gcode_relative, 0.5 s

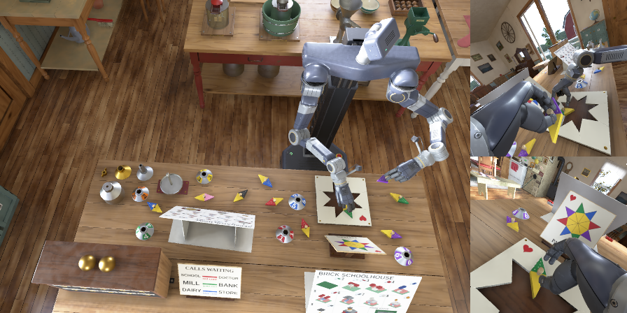R 567 15 68, 13 28 -95, 96 21 19, 32, tips 15 23 124, 24 70 125, 7 70 125, -10 41 62, -21 40 56. L 468 172 220, 7 -46 -88, -59 69 -41, 6, tips 16 -34 124, 24 -53 125, 6 -58 125, -10 -43 56, -22 -42 51. Base. Camera 1217 -501 1664, -49 -4 -87, -7 100 -1

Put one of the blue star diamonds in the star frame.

T1 G91 G1 X-35.5 Y-110.8 Z19.9 A1.3 B0.3 C-1.6 S32.1
T1 M100 (ring) 0.1 -0.1 2.0
T1 M100 (little) -0.2 -0.1 1.2
T2 G91 G1 X12.8 Y-88.5 Z-47.2 A5.2 B3.0 C-18.6 S0.0
T2 M100 (thumb) 0.4 -3.0 -1.0
T2 M100 (middle) 0.3 0.9 -0.4
